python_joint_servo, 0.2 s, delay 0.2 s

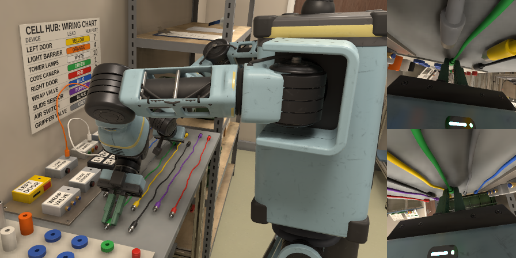R joints 92 13 -130 81 69 -94 -23, 463 -256 17, 13 -76 -64, 98 17 -1, 12. L joints 93 15 -132 87 84 -97 -3, 381 265 15, -15 76 -64, -98 -20 0, 12. Torso joints 520. Base. Camera -64 846 546, 35 -86 -36, -91 -40 6
right.servo_j([1.600, 0.223, -2.273, 1.413, 1.197, -1.647, -0.396])
right.gripper.move(0.012)
left.servo_j([1.618, 0.260, -2.302, 1.520, 1.475, -1.700, -0.050])
left.gripper.move(0.012)
torso.move(0.520)
base.move(0.000, 0.000, 0.000)

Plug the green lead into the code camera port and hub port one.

right.servo_j([1.709, 0.311, -2.212, 1.563, 1.237, -1.682, -0.361])
right.gripper.move(0.000)
left.servo_j([1.734, 0.340, -2.257, 1.682, 1.509, -1.719, 0.009])
left.gripper.move(0.000)
torso.move(0.519)
